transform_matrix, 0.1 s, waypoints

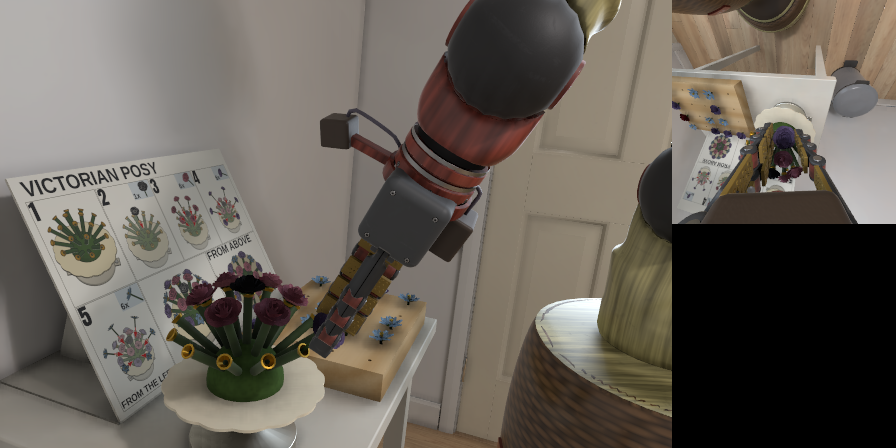R 415 183 179, 39 -31 -87, 22 95 -24, 33. Base. Camera 368 641 390, 11 -96 -25, -99 -14 7
matrix: -0.893 0.221 0.393 0.415 0.097 0.946 -0.310 0.183 -0.440 -0.239 -0.866 0.179; gripper: 0.033
base: 0.000 0.000 0.000

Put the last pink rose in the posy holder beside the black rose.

matrix: -0.863 0.240 0.444 0.422 0.087 0.938 -0.336 0.181 -0.497 -0.252 -0.830 0.166; gripper: 0.031
